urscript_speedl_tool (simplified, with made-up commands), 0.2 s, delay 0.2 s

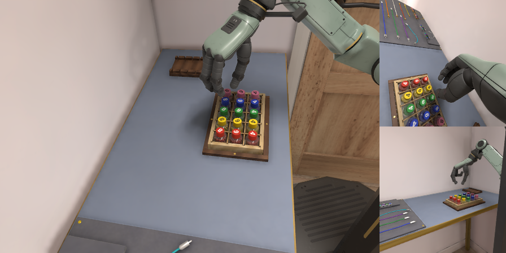R 56 427 559, -5 100 -6, -86 -8 -50, 26, tips 19 34 149, 30 78 150, 9 79 150, -13 48 80. Base. Camera 574, -6 71 70, 100 8 0

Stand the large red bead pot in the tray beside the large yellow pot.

speedl(in_tool([-0.113, -0.125, -0.054, 0.00, 0.00, 0.00]), a=5)
rq_move(198)
set_thumb([0.000, 0.000, 0.000])
set_index([0.000, 0.000, 0.000])
set_middle([0.000, 0.000, 0.000])
set_ring([0.000, 0.000, 0.000])
set_base([0.000, 0.000, 0.00])
